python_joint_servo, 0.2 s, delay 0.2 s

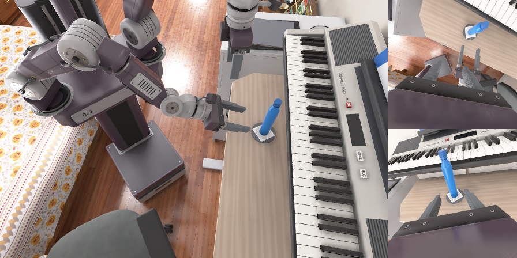R joints -43 52 89 146 25 24, 497 302 108, 46 75 -47, 85 -52 0, 68. L joints 19 16 77 0 87 -142, 406 308 274, -1 0 -100, 83 -55 0, 60. Torso joints 716. Camera 749 -58 762, -42 27 -87, 58 81 -3
right.servo_j([-0.747, 0.899, 1.554, 2.554, 0.443, 0.412])
right.gripper.move(0.068)
left.servo_j([0.331, 0.285, 1.348, -0.003, 1.512, -2.484])
left.gripper.move(0.060)
torso.move(0.716)

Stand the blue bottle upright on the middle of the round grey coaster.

finish()
